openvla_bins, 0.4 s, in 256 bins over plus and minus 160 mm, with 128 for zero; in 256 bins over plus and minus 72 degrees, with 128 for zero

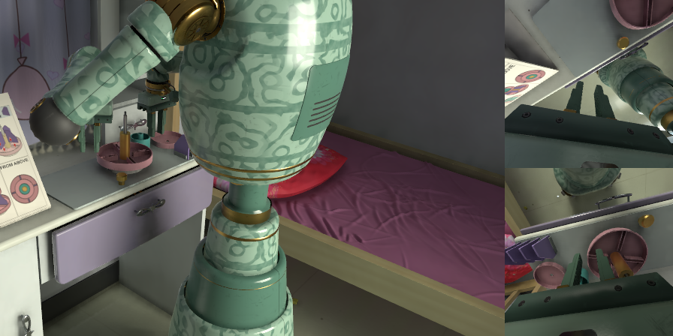R -280 -108 1616, -11 90 43, -58 29 -76, 27. L -405 -53 1387, -10 90 43, 98 2 18, 22. Base. Camera 752, 11 -90 -43

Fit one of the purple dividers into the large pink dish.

173 114 177 129 128 128 47 128 128 128 128 128 128 51 128 128 128
